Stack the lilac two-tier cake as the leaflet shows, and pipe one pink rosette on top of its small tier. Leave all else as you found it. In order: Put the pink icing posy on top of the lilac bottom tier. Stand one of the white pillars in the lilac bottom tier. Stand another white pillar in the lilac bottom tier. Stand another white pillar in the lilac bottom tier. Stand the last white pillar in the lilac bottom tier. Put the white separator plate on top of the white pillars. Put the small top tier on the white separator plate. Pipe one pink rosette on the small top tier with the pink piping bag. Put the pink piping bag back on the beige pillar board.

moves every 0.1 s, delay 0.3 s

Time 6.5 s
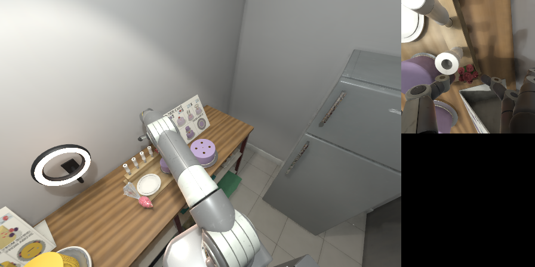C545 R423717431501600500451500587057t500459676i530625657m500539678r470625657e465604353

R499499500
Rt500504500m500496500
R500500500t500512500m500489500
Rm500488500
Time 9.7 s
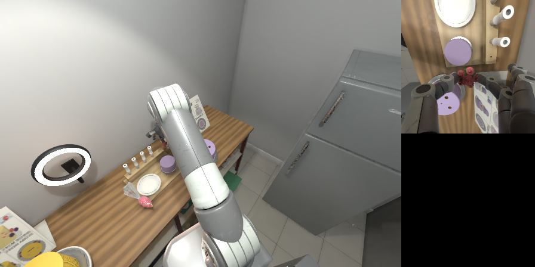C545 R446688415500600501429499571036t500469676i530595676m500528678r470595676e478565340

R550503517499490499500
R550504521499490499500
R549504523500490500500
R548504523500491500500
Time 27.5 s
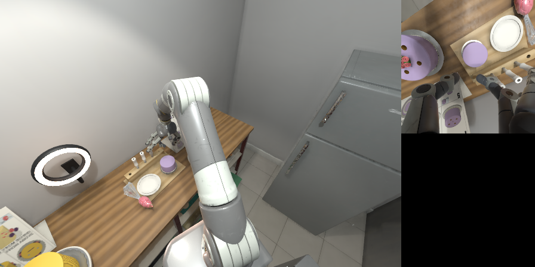C545 R444685411496600498406495467036t500469676i530624657m500529678r470624657e488560342

R452500484
R452501484
R451501485
R452502484
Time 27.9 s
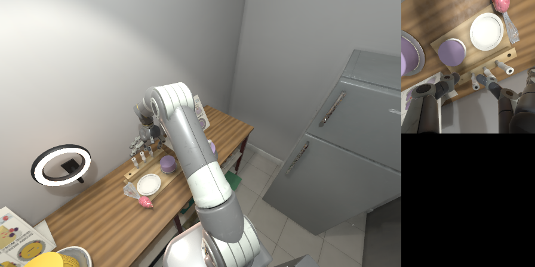C545 R422686403496600498406495467036t500469676i530624657m500529678r470624657e477564339

R456506486
R463511488
R478515493
R491515497
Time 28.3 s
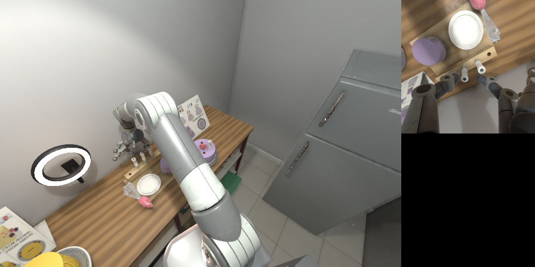C545 R403687397496600498406496467036t500469676i530624657m500529678r470624657e468569337

R499509500
R501503500
hold
hold
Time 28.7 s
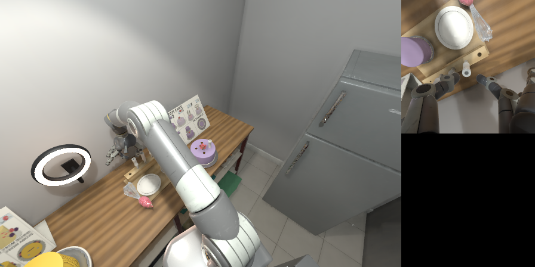C545 R395693394496600498406496467036t500469676i530624657m500529678r470624657e461576337

R500508500
R500515500
R500517500
R500515500
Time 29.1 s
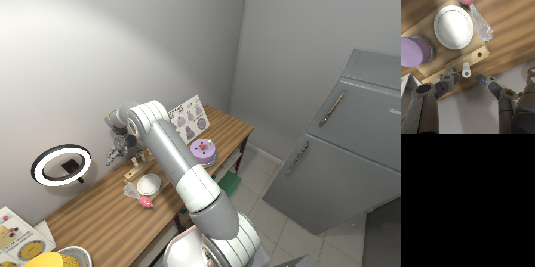C545 R395693395495600498406495467036t500469676i530624657m500529678r470624657e461576337

R501508500
R501502500
hold
Rt500504500m500497500
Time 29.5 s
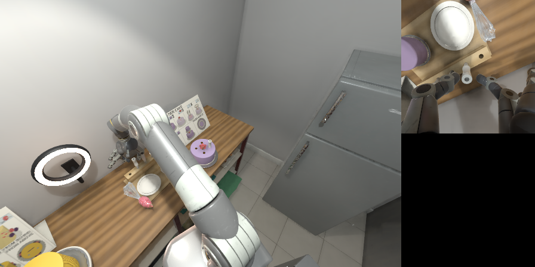C545 R395700395496600498406495467036t500469676i530624657m500529678r470624657e460580339

Rt500512500m500489500
hold
Rt500501500m500498500
Rt500504498i500497503m500493497r500497503
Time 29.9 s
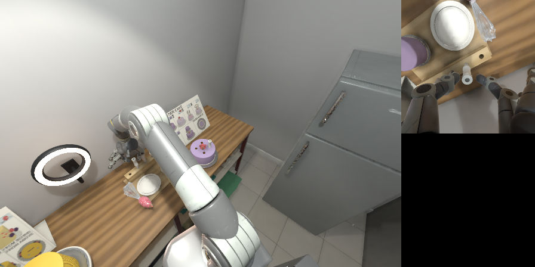C545 R395700395495600498406495467029t500473676i530624657m500525678r470624657e460580339

Rt500508497i500493506m500486495r500493506
Rt500512496i500493506m500483494r500493506
Ri500492506m500485495r500492506
Ri500492506m500485495r500492506
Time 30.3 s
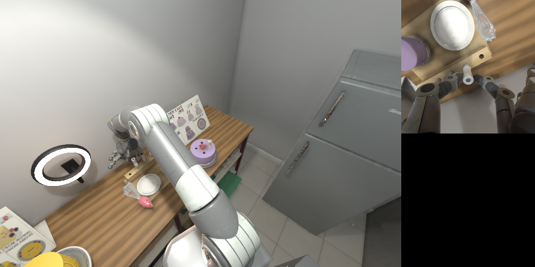C545 R395700395495600498406495467020t500477675i530622659m500520677r470622659e460580339

Rt500511496i500492506r500492506
Ri500492505m500484494r500492505
R500498500i500492505r500492505
R500489500i500492505r500492505
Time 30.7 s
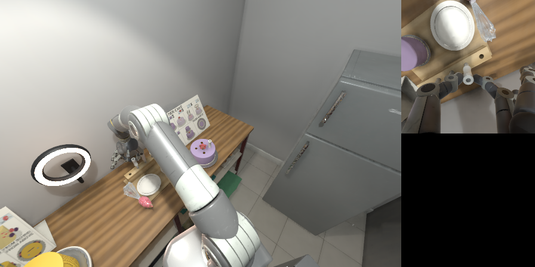C545 R395700395496600498406495467018t500478675i530612667m500520677r470612667e460580339

R500478500i500492505r500492505
R500466500
R500459500
R500454500
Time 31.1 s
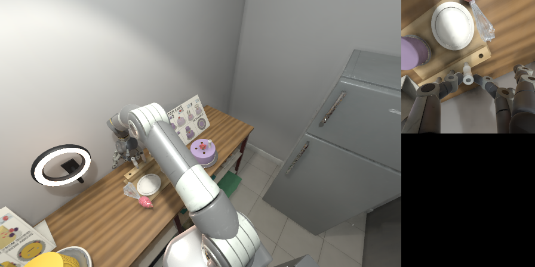C545 R395696395495600499406495467018t500478675i530602673m500520677r470602673e461577338

R501451500
R501449500
R502449501
R512455505
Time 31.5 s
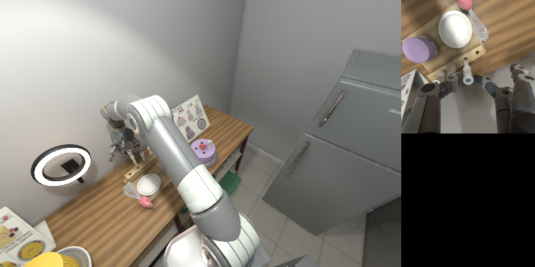C545 R395676395495600499406495467018t500478675i530599675m500520677r470599675e465568334

R524462511
R536478517
R545493521
R547502522e520491504
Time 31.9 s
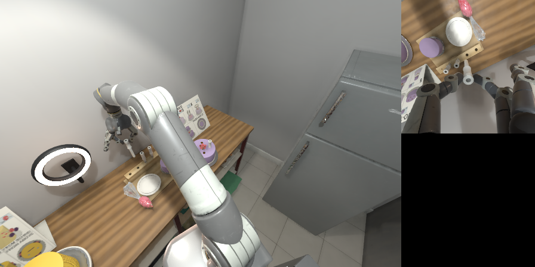C545 R400655397495600499406495467018t500478675i530599675m500520677r470599675e471559331

R548503522e519493504
R547502522
R548502522
R548502522
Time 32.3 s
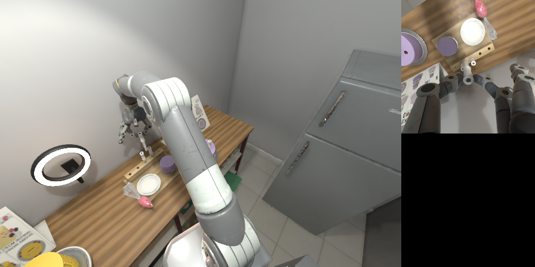C545 R421654406495600499406495467018t500478675i530599675m500520677r470599675e480555332

R547502522
R547502521
R547502521
R548502522
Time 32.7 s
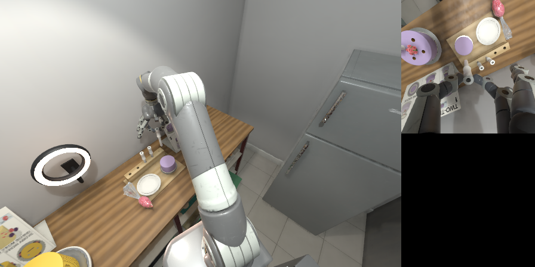C545 R442655416495600498406495467018t500478675i530599675m500520677r470599675e490553335

R547503522
R547505522
R547506521
R547509521
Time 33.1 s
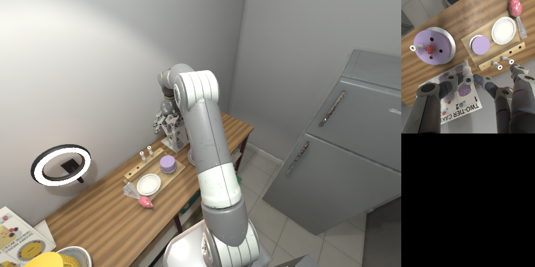C545 R463656426495600498406495467018t500478675i530599675m500520677r470599675e498554340

R546513521
R545516521
R543519520
R535526516
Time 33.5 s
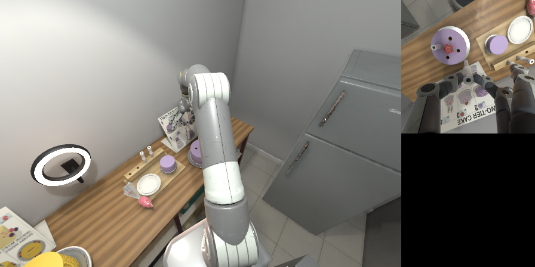C545 R484660436495600498406495467018t500478675i530599675m500520677r470599675e506558346

R525531511
R513528506
R504521502
R500511500
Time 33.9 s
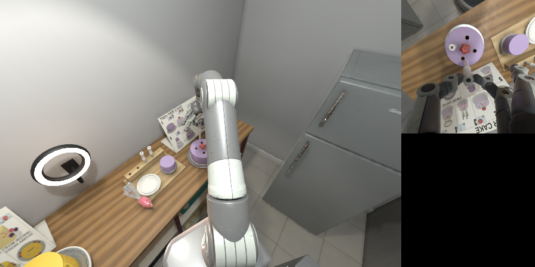C545 R499672443495600498406495467018t500478675i530599675m500520677r470599675e513567353

hold
hold
hold
R499502500
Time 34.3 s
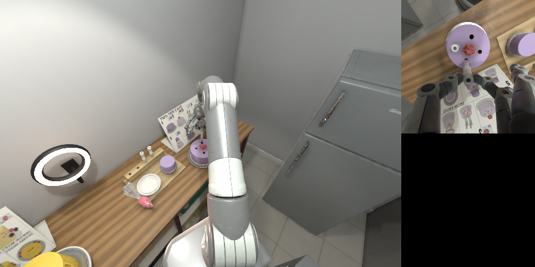C545 R501677443495600498406495467018t500478675i530599675m500520677r470599675e514569354

R499505500
R500506500
R500505499
R500505499
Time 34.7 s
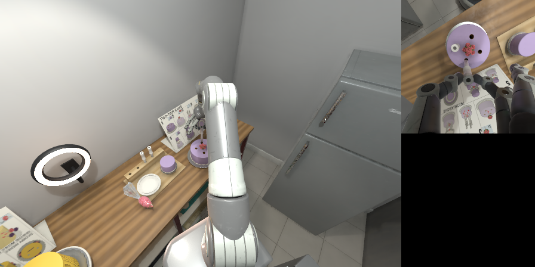C545 R501678444496600498406495467018t500478675i530599675m500520677r470599675e513569355

R500505500
hold
R500501500
hold
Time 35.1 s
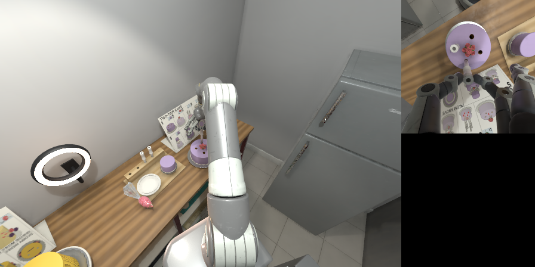C545 R501681443495600498406495467018t500478675i530599675m500520677r470599675e513570355

hold
R500509500
R500521500
R500529501
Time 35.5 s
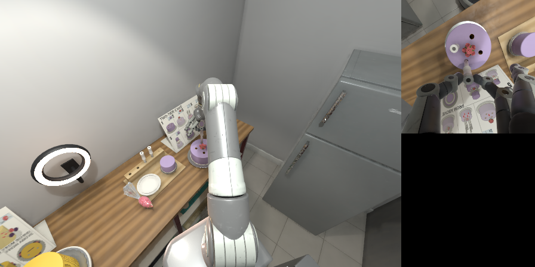C545 R501681443495600498406495467018t500478675i530599675m500520677r470599675e513570355

R501532501
R501528500
R500522499
R500516500
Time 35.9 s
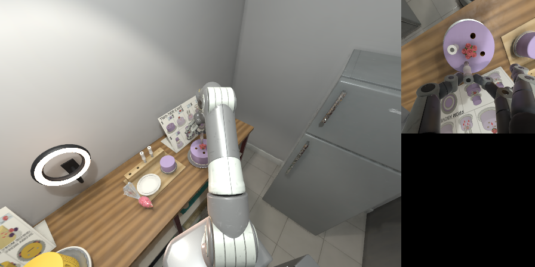C545 R501693444496600498406495467018t500478675i530599675m500520677r470599675e514576359

R500511500
R500505500
hold
hold
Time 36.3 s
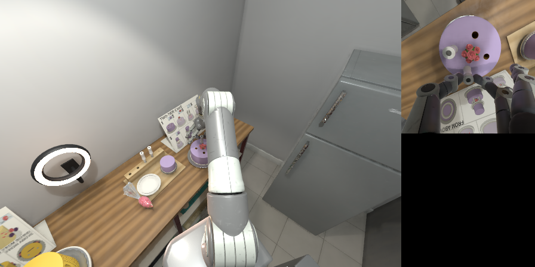C545 R501701444496600498406495467018t500478675i530599675m500520677r470599675e514580361

Rt500505498m500492497
Rt500501500m500499500
R500499500t500498500m500501500
Rt500497500m500502500
Rt500496500m500503500
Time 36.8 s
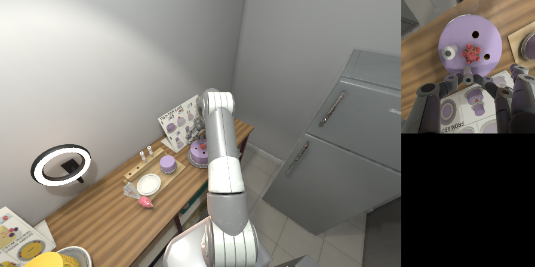C545 R501701444495600498406495467019t500478675i530599675m500520677r470599675e514580361

R500498500t500493500i500507496m500507500r500507496
R500489500i500514491m500506500r500514491
R499478499i500519487r500519487e496488494
R496466498
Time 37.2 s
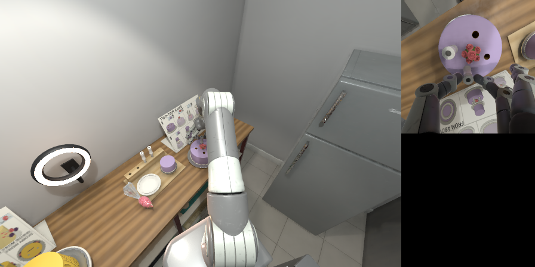C545 R501701444495600498406495467026t500474676i530599675m500523678r470599675e514580361

R491461497i500512491r500512491
R476472491i500507494r500507494
R460489485i500504496r500504496
R451499482i500501499r500501499
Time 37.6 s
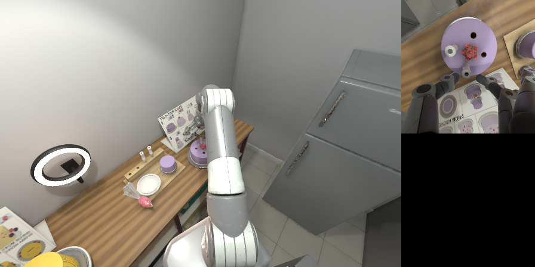C545 R500689443495600499406495467036t500469676i530618662m500528678r470618662e512572357

R451501481i500505496r500505496
R452500481i500505496r500505496
R453500482
R452502482
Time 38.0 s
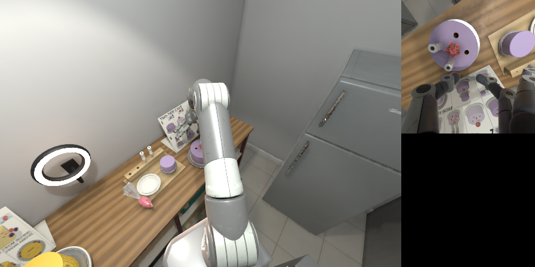C545 R482685436495600499406495467036t500469676i530620661m500528678r470620661e503568352

R452502481i500501499r500501499
R452501481
R452500482
R452500482
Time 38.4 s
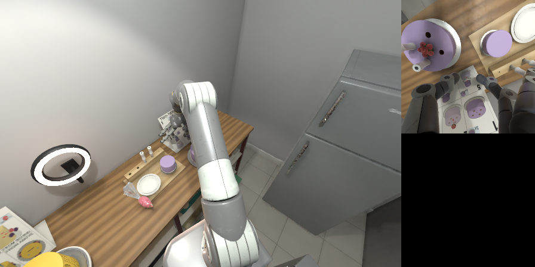C545 R461685428496600498406495467036t500469676i530623658m500528678r470623658e493566349

R452501482
R452501481
R452501481
R452501482e474508491
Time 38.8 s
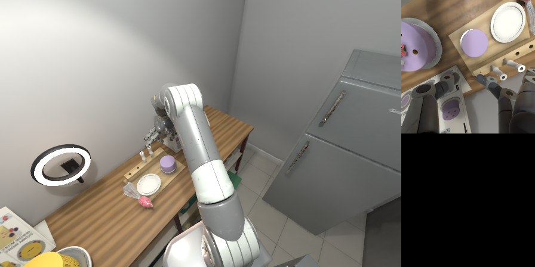C545 R439685420496600498406495467036t500469676i530623658m500528678r470623658e483568345

R453502482e474510491
R457506483e477512493
R464511486e480514495
R478515491
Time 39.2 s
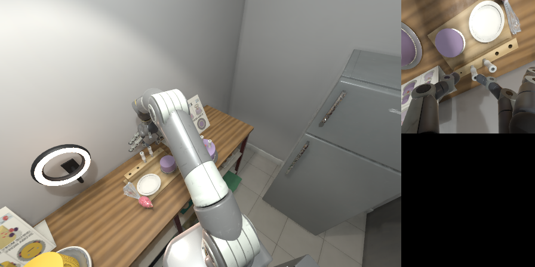C545 R417686412496600498406495467036t500469676i530623658m500528678r470623658e471572342

R491516497
R498510500
hold
hold
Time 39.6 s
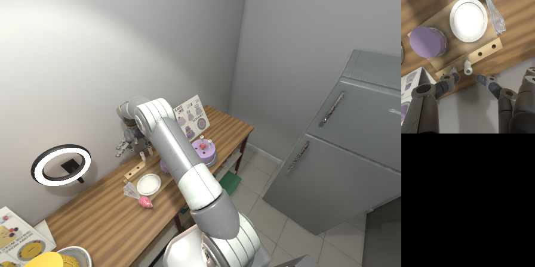C545 R404691406496600498406496467036t500469676i530623658m500528678r470623658e465578341

hold
hold
R501508500
R501516500
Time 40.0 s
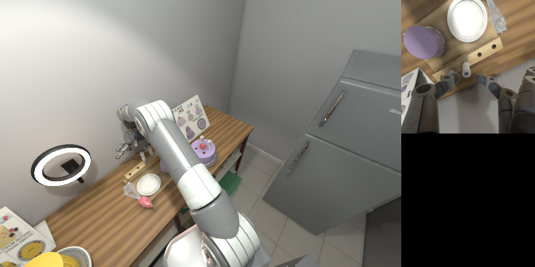C545 R404693406496600498406495467036t500469676i530623658m500528678r470623658e464578341

R500518500
R500514501
R501508500
hold
